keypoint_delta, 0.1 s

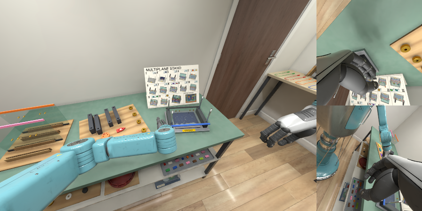R 390 325 203, 0 100 0, -100 0 4, 26, tips 16 26 125, 24 67 126, 6 68 126. L 9 428 394, -29 9 95, -51 -85 -8, 14, tips 15 -32 124, 23 -61 125, 6 -61 126. Base. Head 4 39. Camera 557, 0 63 77, 100 0 0

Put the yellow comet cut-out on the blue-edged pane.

R500500500495500501504500500t500500500i500500500m500500500 L482490511455508478468509489t500500500i500500500 B500500500 E500500
